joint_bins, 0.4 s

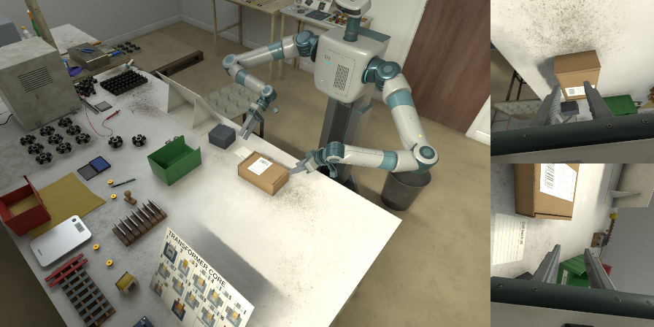R joints 61 50 -88 138 8 -82 -6, 589 -186 953, 81 10 -58, 58 7 81, 50. L joints 60 53 -68 110 95 -60 144, 573 153 950, 8 -63 -77, 99 12 0, 50. Torso joints 751. Base. Camera 1444 750 2015, -48 -52 -71, -73 68 -1

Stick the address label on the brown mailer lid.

done
